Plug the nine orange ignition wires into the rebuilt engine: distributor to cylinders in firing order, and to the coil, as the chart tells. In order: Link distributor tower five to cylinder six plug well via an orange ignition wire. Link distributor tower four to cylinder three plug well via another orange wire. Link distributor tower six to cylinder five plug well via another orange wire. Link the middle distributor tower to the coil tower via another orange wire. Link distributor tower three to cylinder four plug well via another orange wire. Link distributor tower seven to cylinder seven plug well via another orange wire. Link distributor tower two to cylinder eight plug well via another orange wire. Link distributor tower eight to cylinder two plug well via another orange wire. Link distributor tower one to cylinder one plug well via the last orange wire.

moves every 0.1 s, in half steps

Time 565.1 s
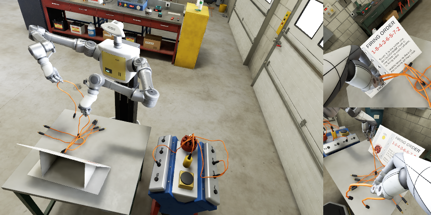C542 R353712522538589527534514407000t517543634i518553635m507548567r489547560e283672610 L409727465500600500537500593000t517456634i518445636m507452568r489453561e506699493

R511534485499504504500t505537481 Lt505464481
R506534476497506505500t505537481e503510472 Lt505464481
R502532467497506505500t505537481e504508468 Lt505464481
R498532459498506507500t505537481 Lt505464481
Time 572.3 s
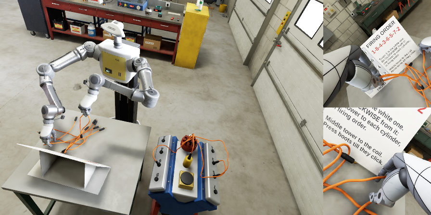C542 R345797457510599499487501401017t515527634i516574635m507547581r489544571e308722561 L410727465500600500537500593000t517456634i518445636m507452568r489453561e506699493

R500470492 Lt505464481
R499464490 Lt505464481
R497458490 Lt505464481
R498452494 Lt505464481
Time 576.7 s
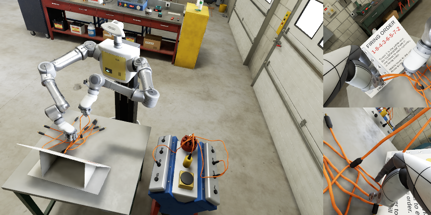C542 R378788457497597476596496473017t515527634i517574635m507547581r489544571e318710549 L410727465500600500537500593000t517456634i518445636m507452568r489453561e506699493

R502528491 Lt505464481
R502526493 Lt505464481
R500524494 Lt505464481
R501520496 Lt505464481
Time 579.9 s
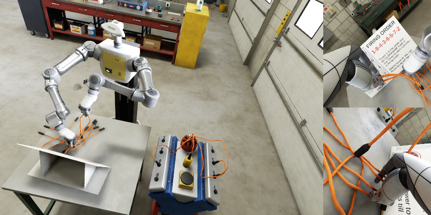C542 R378798454497597476596496473012t515531634i517570635m507547581r489544571e324720547 L410727465500600500537500593000t517456634i518445636m507452568r489453561e506699493

Ri500496500 Lt505464481
Rt501503500i500496500 Lt505464481
Rt500504500i500496500 Lt505464481
Ri500495500 Lt505464481
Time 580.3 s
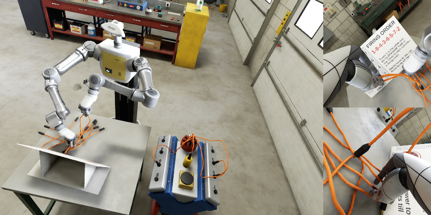C542 R378798454497597476596496473005t516535634i517565635m507547581r489544571e324720547 L410727465500600500537500593000t517456634i518445636m507452568r489453561e506699493

Rt501504500i501495500 Lt505464481
Rt501504500i501495500 Lt505464481
Rt501504500i501495500 Lt505464481
Rt501504500i500495500 Lt505464481
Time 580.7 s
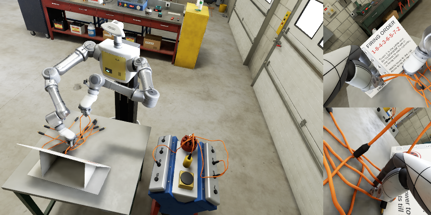C542 R378798454497597476596496473000t517539634i518560636m507547581r489544571e324720547 L410727465500600500537500593000t517456634i518445636m507452568r489453561e506699493

Rt501504500i500495500 Lt505464481
Rt501505500i501494499 Lt505464481
Rt501507499i501493498 Lt505464481
Rt501508499 Lt505464481
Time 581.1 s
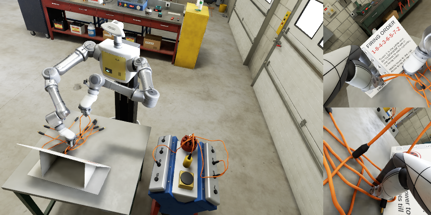C542 R378798454497597476596496473000t517540635i518558636m507547581r489544571e324720547 L410727465500600500537500593000t517456634i518445636m507452568r489453561e506699493

Rt502514496i502487496m500500499r500500499 Lt505464481
Rt503526489i505473488m500500497r500500497 Lt505464481
Rt505538481i508461479m500500496 Lt505464481
Rt505538480i508462478r500500497 Lt505464481
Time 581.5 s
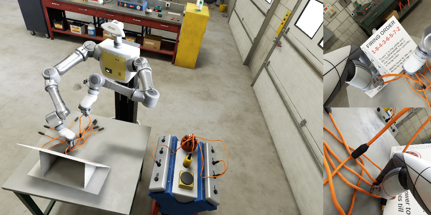C542 R378798454497597476596496473000t517542635i518554635m507547577r489544569e324720547 L410727465500600500537500593000t517456634i518445636m507452568r489453561e506699493

Rt505537481m500500497r500500497 Lt505464481
Rt505537481m500500497r500500497 Lt505464481
Rt505537481m500500497r500500497 Lt505464481
Rt505537481m500500497r500501497 Lt505464481
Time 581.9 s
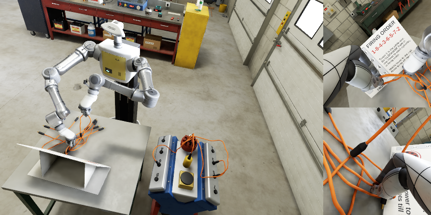C542 R378798454497597476596496473000t517542635i518554635m507547574r489544565e324720547 L410727465500600500537500593000t517456634i518445636m507452568r489453561e506699493

Rt505537481m500500497r500501497 Lt505464481
Rt505537481m500500497r500501497 Lt505464481
Rt505537481m500500497r500501497 Lt505464481
Rt505537481m500500497 L503500503t505464481
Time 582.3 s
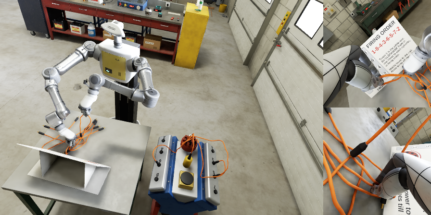C542 R378798454497597476596496473000t517542635i518554635m507547570r489545561e324720547 L410727465500600500537500593000t517456634i518445636m507452568r489453561e506699493

Rt505537481m500501498r499501499 L509504502t505464481
Rt505537481m500501498 L516508500t505464481
Rt505537481m500501499 L525514500t505464481
Rt505537481 L531520500t505464481
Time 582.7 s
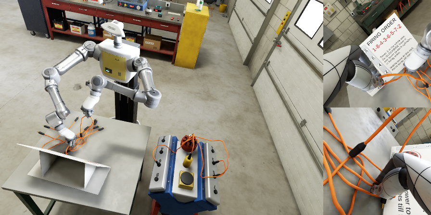C542 R378798454497597476596496473000t517542635i518554635m507548568r488546561e324720547 L414729464500600500537500593000t517456634i518445636m507452568r489453561e509700494

Rt505537481 L537526499499498498500t505464481
R501496504t505537481 L543530497t505464481
Rt505537481 L542530495t505464481
R499494504t505537481 L542530495t505464481
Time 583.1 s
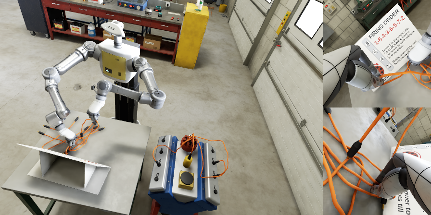C542 R378798454497597476596496473000t517542635i518554635m507548568r488546561e324719547 L421735463500600500536500593000t517456634i518445636m507452568r489453561e518704497

R497490505t505537481e503494495 L543530497t505464481
R497486505t505537481 L541532498t505464481
R495482505t505537481 L539534498t505464481e538510517
R495478505t505537481 L537536499t505464481
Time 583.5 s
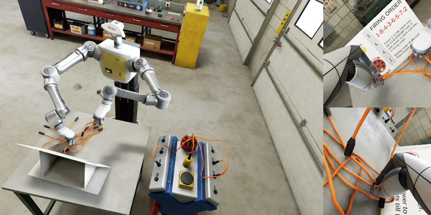C542 R378796454497597476596496473000t517542635i518554635m507548568r488546561e323717547 L430742463500600500536500593000t517456634i518445636m507452568r489453561e526707501

R493474506t505537481 L539534498t505464481
R493472506t505537481 L537536499t505464481
R493472506502498499500t505537481 L536534497t505464481
R493474506t505537481 L532534498t505464481
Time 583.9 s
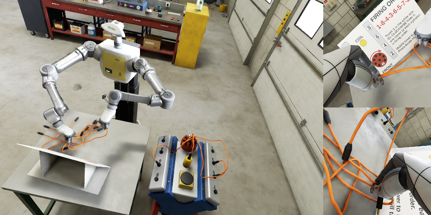C542 R376790455497597476596496474000t517542635i518554635m507548568r488546561e321714548 L439751461500600500536500593000t517456634i518445636m507452568r489453561e534709505

R493478506t505537481 L529528499t505464481
R495484505t505537481 L521520501t505464481
R497488505t505537481 L515512500t505464481
R497492505t505537481 L507506502t505464481
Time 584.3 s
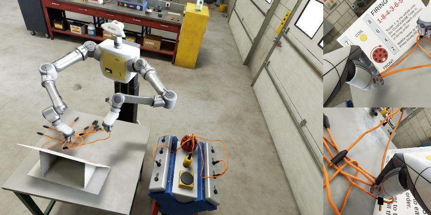C542 R375787455497597477596497474000t517542635i518554635m507548568r488546561e320713548 L443755461500600500536500593000t517456634i518445636m507452568r489453561e539711508

Rt505537481 Lt505464481
R499496502t505537481 Lt505464481
Rt505537481 L499498502t505464481
Rt505537481 Lt505464481
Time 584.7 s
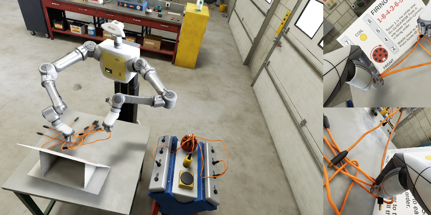C542 R375787455497597477596496474000t517542635i518554635m507548568r488546561e320713548 L443755461500600500536500593000t517456634i518445636m507452568r489453561e539711508

Rt505537481 Lt505464481
Rt505537481 Lt505464481
Rt505537481 L497498505t505464481
Rt505537481 Lt505464481
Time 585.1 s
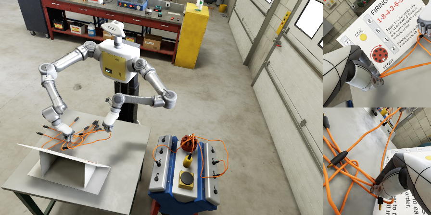C542 R375787455497597477596497474000t517542635i518554635m507548568r488546561e320712548 L443755461500600500536500593000t517456634i518445636m507452568r489453561e539711508

Rt505537481 Lt505464481
Rt505537481 Lt505464481
Rt505537481 Lt505464481
Rt505537481 Lt505464481
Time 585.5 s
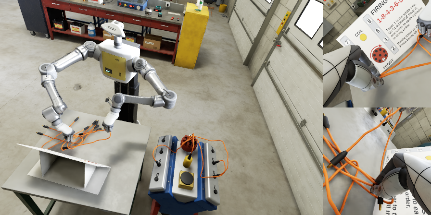C542 R375787455497597477596497474000t517542635i518554635m507548568r488546561e320712548 L443755461500600500536500593000t517456634i518445636m507452568r489453561e539711508

Rt505537481 Lt505464481
Rt505537481 Lt505464481
Rt505537481 L499496504t505464481
Rt505537481 L502492508t505464481
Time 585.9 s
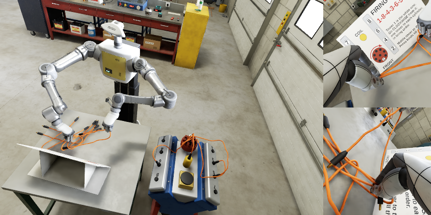C542 R375787455497597477596497474000t517542635i518554635m507548568r488546561e320713548 L443755461500600500536500593000t517456634i518445636m507452568r489453561e539711508

Rt505537481 L505488513t505464481
Rt505537481 L508484516t505464481
Rt505537481 L511480520t505464481
Rt505537481 L514476523t505464481
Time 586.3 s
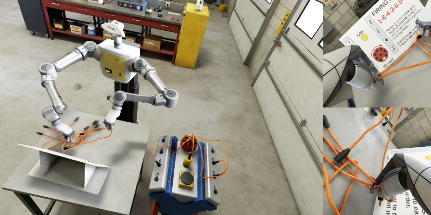C542 R375787455497597477596496474000t517542635i518554635m507548568r488546561e320713548 L445753464500600500536500593000t517456634i518445636m507452568r489453561e541709510

Rt505537481 L517472527t505464481
Rt505537481 L517472527502502499500t505464481
Rt505537481 L517472527t505464481
Rt505537481 L517472527t505464481
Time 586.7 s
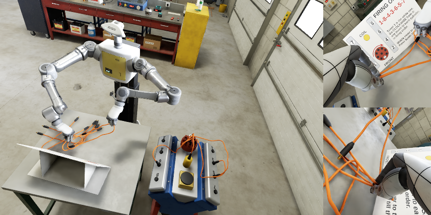C542 R375787455497597477596496474000t517542635i518554635m507548568r488546561e320713548 L449747469500600500537500593000t517456634i518445636m507452568r489453561e545705512

Rt505537481 L517470525t505464481
Rt505537481 L516470523500500500500t505464481
Rt505537481 L516468523t505464481
Rt505537481 L516466521t504464481
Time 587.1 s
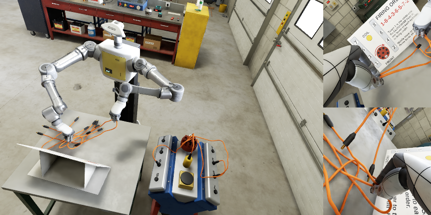C542 R375787455497597477596496474000t517542635i518554635m507548568r488546561e320713548 L452742473500600500537500593000t517456634i518445636m507452568r489453561e549700516

Rt505537481 L516464521t504464481
Rt505537481 L515464519t504464481
Rt505537481 L515466519t504464481
Rt505537481 L515466519t504464481
